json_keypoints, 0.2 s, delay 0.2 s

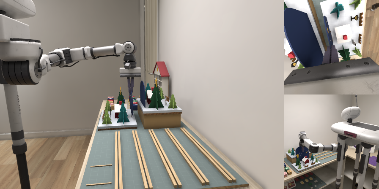R 652 272 173, 0 0 -100, -100 0 0, 2. Base. Camera 571 -772 334, 13 98 -17, 99 -14 -1
{"arm": {"points": [652.0, 271.8, 292.6, 663.3, 272.2, 172.7, 641.3, 272.3, 172.6]}, "base": [0.0, 0.0, 0.000]}

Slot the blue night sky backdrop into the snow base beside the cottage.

{"arm": {"points": [653.1, 271.6, 288.7, 662.4, 272.2, 168.7, 642.4, 272.3, 168.8]}, "base": [0.1, 0.0, 0.000]}
